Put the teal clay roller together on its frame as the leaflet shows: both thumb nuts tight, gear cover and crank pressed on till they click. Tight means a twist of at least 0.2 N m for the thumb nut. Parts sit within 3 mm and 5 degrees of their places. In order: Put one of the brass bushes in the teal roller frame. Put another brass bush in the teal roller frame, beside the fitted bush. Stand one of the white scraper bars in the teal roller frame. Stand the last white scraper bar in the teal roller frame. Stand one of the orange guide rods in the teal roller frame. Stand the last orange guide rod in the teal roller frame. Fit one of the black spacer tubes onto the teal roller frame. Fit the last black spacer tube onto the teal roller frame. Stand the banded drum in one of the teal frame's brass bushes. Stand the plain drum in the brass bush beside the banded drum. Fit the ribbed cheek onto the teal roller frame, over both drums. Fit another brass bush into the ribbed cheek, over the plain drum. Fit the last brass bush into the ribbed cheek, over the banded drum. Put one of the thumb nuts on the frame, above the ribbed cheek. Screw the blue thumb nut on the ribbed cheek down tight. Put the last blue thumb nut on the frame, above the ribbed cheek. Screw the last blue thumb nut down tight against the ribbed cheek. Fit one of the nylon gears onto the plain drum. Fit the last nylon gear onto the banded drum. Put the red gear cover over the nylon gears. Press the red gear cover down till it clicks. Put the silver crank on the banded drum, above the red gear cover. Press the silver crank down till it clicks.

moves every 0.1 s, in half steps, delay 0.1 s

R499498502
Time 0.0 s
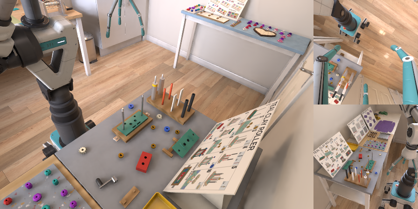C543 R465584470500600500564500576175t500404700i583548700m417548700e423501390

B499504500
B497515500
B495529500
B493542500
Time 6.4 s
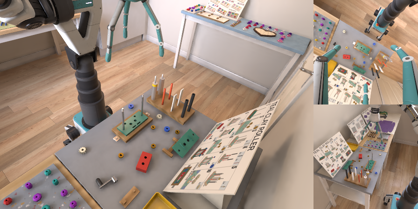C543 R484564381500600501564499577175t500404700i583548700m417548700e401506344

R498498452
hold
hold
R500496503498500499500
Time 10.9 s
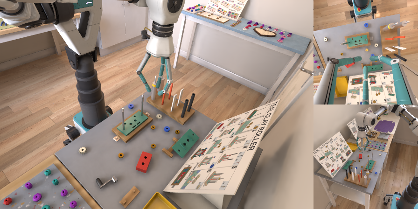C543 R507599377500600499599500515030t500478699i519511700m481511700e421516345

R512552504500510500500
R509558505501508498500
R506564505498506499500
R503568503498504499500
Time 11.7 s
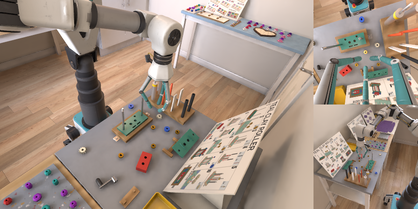C543 R509622377500600499600500510030t500478699i519511700m481511700e427525344

R499576504
R497576503
R499576502
R500572503
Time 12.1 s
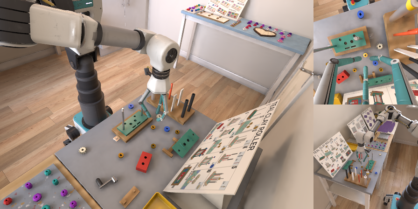C543 R509635377500600499600500510030t500478699i519511700m481511700e429532343

R500562503e508532496
R499540504
hold
hold
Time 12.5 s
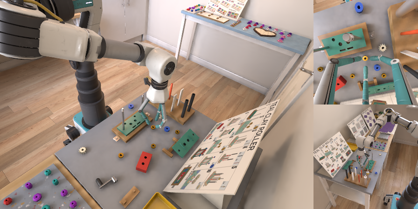C543 R509644377500600499600500509030t500478699i519511700m481511700e431536343

hold
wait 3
R500496503
R502494504
hold
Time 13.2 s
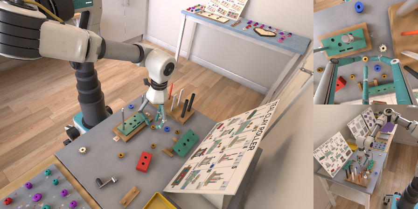C543 R509644377500600499600500510030t500478699i519511700m481511700e431536343

R501496506
hold
hold
hold
R499518502
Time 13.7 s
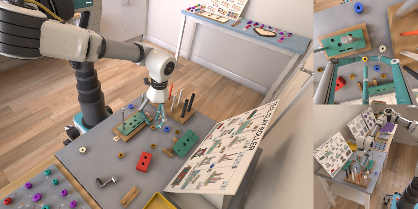C543 R509644378500600499600500510030t500478699i519511700m481511700e431536343

R497534500501500498500
R497544500
R497536500
R497522500500500500500
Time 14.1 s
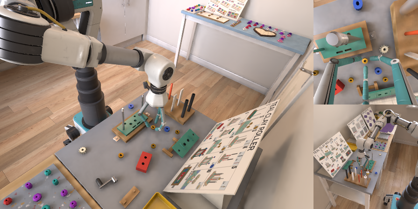C543 R508650377501600500600499510030t500478699i519511700m481511700e431540342

hold
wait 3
R500496503t500502500i497499500m502499500
R500492503t500505500i496498500m504498500
Ri496498500m504498500
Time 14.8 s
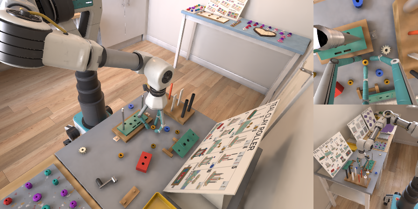C543 R508651377501600500600499510028t500479699i518510699m482510699e431541342

Rt500505500i496498500m504498500
Rt500505500i496498500m504498500
Rt500505500i496498500m504498500
Rt500499500i496497500m500499500
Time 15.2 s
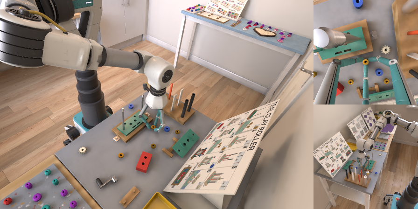C543 R508650377501600500600499510017t500486700i513508700m487508700e431541342

Rt500503499i495497498m505497498
Rt500505498m506496497
Rt500506498m506497498
hold
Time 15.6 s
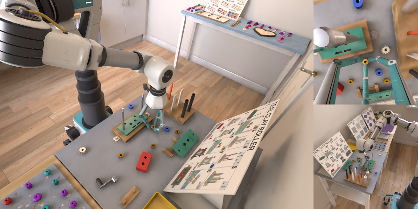C543 R508650377501600500600499510015t500486699i512507699m488507699e431541342

R500494503i495497499
R499474502i495496498m505496498
R499452502500502500500e488474498
R490440497500510500500e480462496
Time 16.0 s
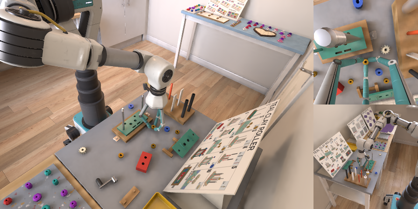C543 R508648377501600500600499509015t500486699i512507699m488508699e430539342

R481442492500518500500
R472454487500530500500
R463466485502538501500
R460476488500542503500
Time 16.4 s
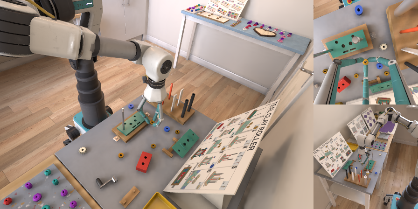C543 R504639375501600500600499494015t500486699i512507699m488508699e425533341

R461484491499542502500
R461490497499544502500
R462494503500544500500
R466496511500544500500e475492493
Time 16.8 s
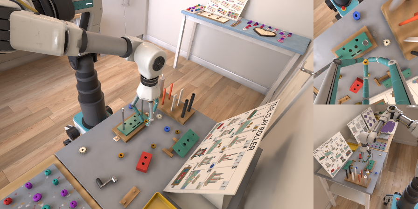C543 R498637374500600500596500472015t500486699i512507699m488508699e419532338

R468498518500544500500e481492495
R469502526499544502500e487490497
R469504532500542500500
R471508536500540500500
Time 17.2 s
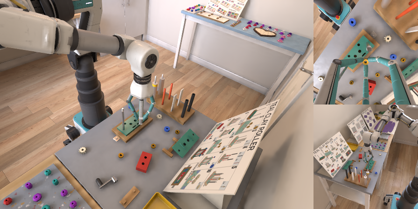C543 R492637376500600499585500447015t500486699i512507699m488508699e416530338

R477512535500538500500t500504499m504495498
R482518529500528500500
R489520520500516500500
R494516511500508500500
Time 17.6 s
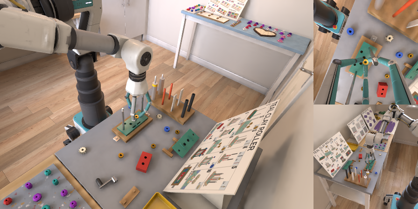C543 R489640381500600499573499431015t500486699i512507699m487507699e417531338

hold
hold
hold
R500504500502498501500
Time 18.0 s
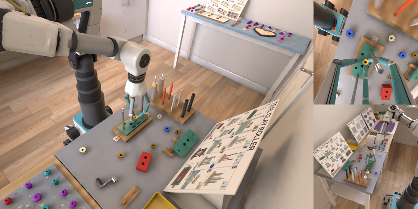C543 R488642382500600500571499430015t500486699i512507699m487507699e417532338

R501508498i497496499m505497499
R501510498
R500508500
hold
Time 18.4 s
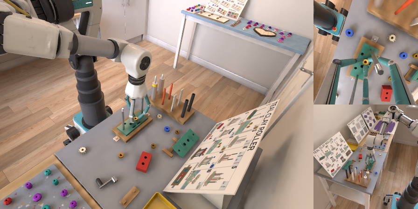C543 R488643381500600500572501430015t500486699i512506700m488507700e417533338

R499504504
R499504504
R499506504
hold
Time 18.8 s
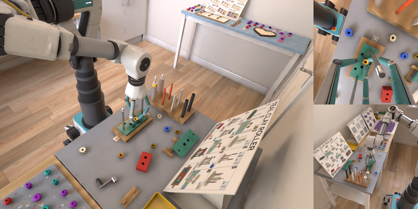C543 R488644382500600500572500430015t500486699i512506699m488507700e417533337

hold
hold
R499494502
R499490502
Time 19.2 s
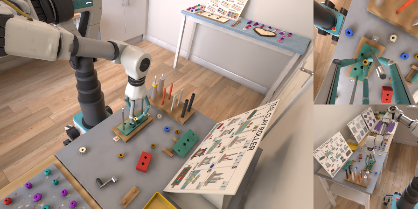C543 R488644382500600500572500430015t500486699i512506699m488507700e417534337

R500490503
R500492503
hold
hold
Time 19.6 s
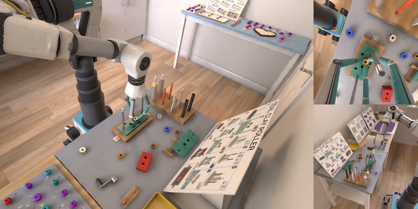C543 R488643382500600500572500430016t500486699i512506700m488507700e417533337

Ri495497498m504495498
hold
R500498503502500501500
R500498503500500503500e503494503
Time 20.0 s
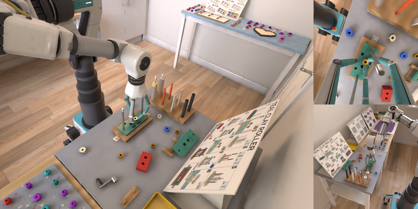C543 R488643382499600501572501430015t500486699i512507699m487506700e417533337

R500498503501502506500
R500498503501502506500
R502500501
R500502500500500503500
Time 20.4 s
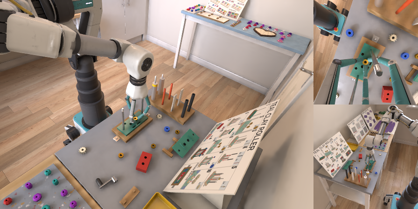C543 R488643382497600501571503430015t500486699i512507699m487506700e419532338

hold
R499504502
R500504503
R500504503
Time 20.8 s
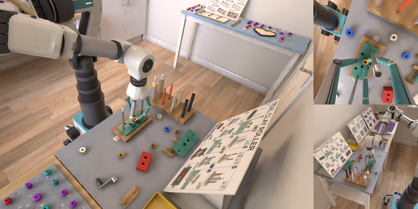C543 R488644381496600501571504430015t500486699i512507699m487506700e419533338

R500504503i496496499m505497498
hold
hold
R497502503
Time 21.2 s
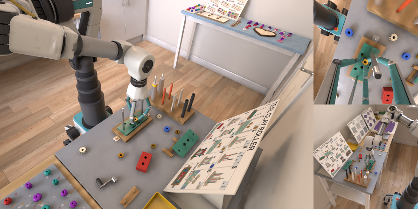C543 R488645381496600501571504430015t500485699i512506699m487506699e419533338

hold
hold
Rt500503499i499498499m502498499
Rt500499500i500499500m500499500
Ri501500500m499500500
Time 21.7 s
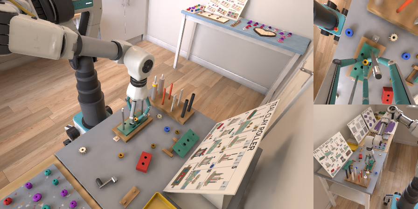C543 R488645381496600501571503430016t500484700i512506699m487507699e419533338

Rt500499500i502501500m498501500
Rt500498500m497502500
Rt500497500i503502501
Rt500497500i504502501m496502501
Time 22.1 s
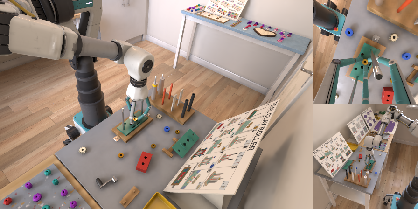C543 R488645381496600501571504430019t500482700i512507698m486507699e419533338

Ri505503501m496502501
R499488502t500500499i505503501m496502501
R499468502t500501500i505503501m496502501
R504454498500498500500m499501500
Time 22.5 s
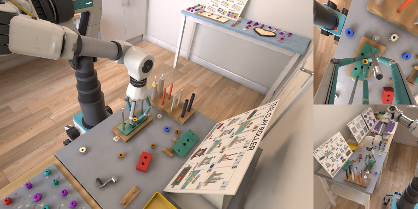C543 R488643381496600501571504430027t500481699i517510699m482509700e419532338

R509452492498494499500i500500501m501500500
R523466472500486497500i499499500
R541484446500474497500e498502499
R557498423500464497500m501500500e510512500
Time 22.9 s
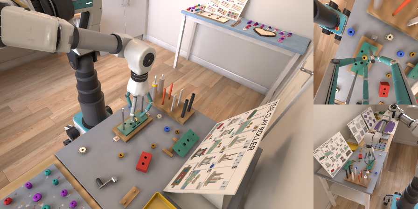C543 R492637377497600501576503435026t500481700i517509700m483509700e417530338

R566508412500458497500
R569516409500458497500
R569522409498458496500
R559526421498464496500
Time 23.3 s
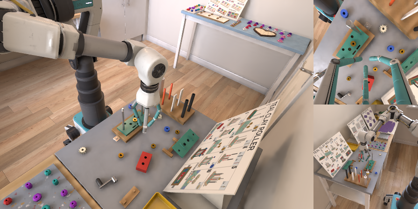C543 R502639363498600501588502453025t500481700i517509699m483510700e421535339

R543528444498472496500
R525522469
R510512488497492497500
hold
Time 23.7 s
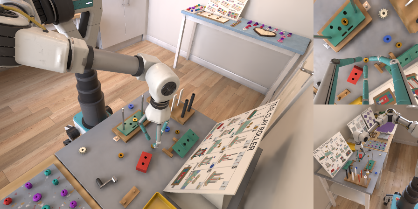C543 R509644353500600501595501468025t500481700i517509699m483510700e424539339

R500500500498498499500
Re502496501
R500498503
hold
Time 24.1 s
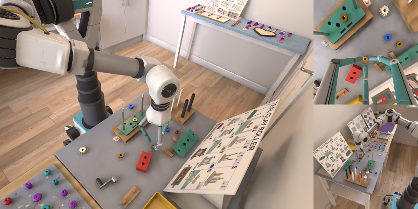C543 R509644353500600500595500468025t500481700i517509699m483510700e424539339

hold
R497514503t500497500i502502500m498501500
R496530502
R497536500m498501500
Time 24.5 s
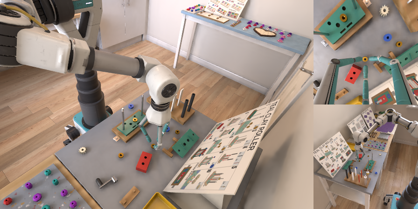C543 R509646353500600500595500468029t500479700i518511699m482510700e424540339

R497530500
hold
R500506503
hold
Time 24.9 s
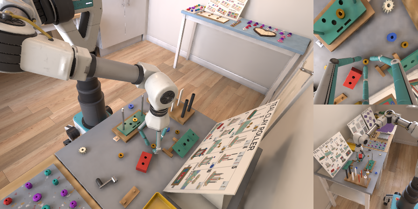C543 R509650353500600500595500468031t500478700i519511700m481511700e425542339

R500498503
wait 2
Rt500505500i496497500m505498500
hold
Rt500505500i496497500m505497500
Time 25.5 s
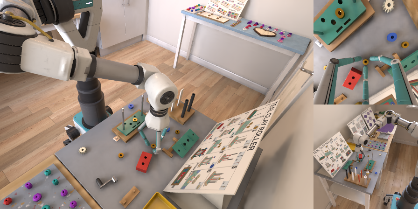C543 R509651353500600500595500468025t500481700i517510700m484510700e425542339

Rt500505500i496498500m504497500
Rt500505500i496498500m504497500
Rt500501500i496498500m505497500
Rt500503498i496498498m504497498
